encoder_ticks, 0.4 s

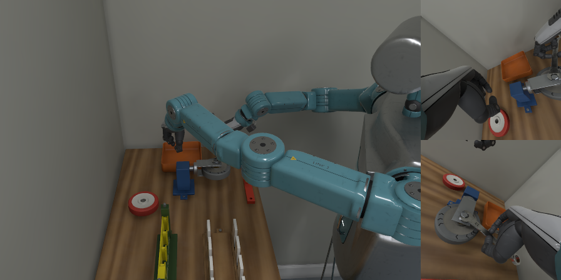R joints 57 47 -55 105 42 -72 52, 548 -223 982, 1 10 -99, 100 0 1, 2, tips 18 34 106, 18 57 108, 7 45 63. L joints 95 -8 -81 29 87 -57 -7, 655 -50 1083, 0 0 -100, -74 67 0, 4, tips 18 -34 106, 18 -61 108, 6 -44 74. Torso joints 357. Base. Camera 246 848 1745, 26 -80 -54, -95 -31 0
2693,2581,1427,3244,2525,1229,2635,2,18,34,106,18,57,108,7,45,63,3131,1959,1122,2373,3034,1394,1970,4,18,-34,106,18,-61,108,6,-44,74,357,0,0,2048

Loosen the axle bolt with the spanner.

2715,2577,1424,3179,2610,1299,2476,0,19,40,103,19,52,105,7,45,63,3131,1958,1122,2370,3035,1394,1968,4,18,-33,106,18,-61,108,6,-44,75,357,0,0,2048
